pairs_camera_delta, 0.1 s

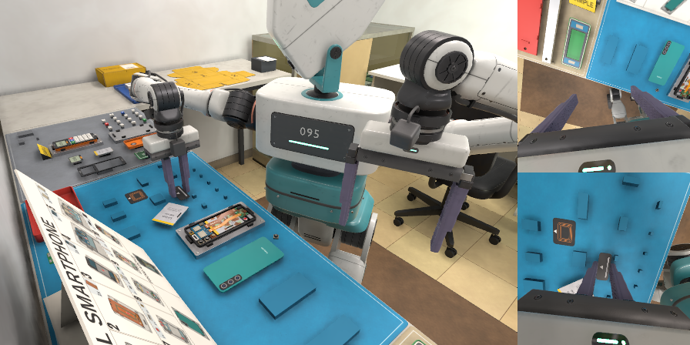R -216 46 878, 0 85 52, 80 -32 52, 28. L 206 89 516, -1 86 52, -90 -23 37, 128. Base. Camera 514, 0 -86 -52

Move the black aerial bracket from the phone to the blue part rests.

R: position x=+1 y=+6 z=+3 rotation rx=-0.1 ry=+0.0 rz=+0.0 grip=-4 | L: position x=+0 y=+0 z=+0 | base forward=+0 left=+0 turn_left=+0.0
